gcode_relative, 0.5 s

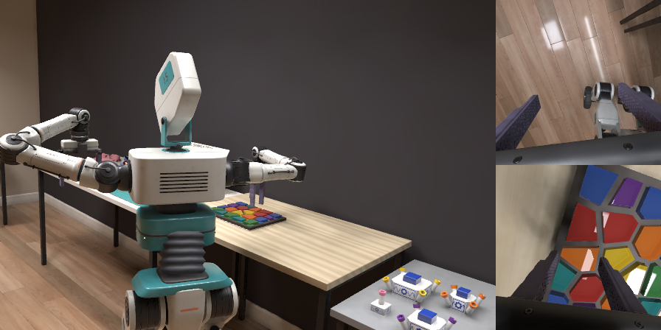R 437 -499 58, 0 0 -100, -53 85 0, 67. L 320 320 227, 0 0 -100, 24 -97 0, 128. Base. Camera -1487 363 656, 91 -38 -19, -37 -93 5

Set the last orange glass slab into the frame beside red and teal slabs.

T1 G91 G1 X-1.2 Y2.0 Z16.7 A0.0 B0.0 C0.0 S106.7
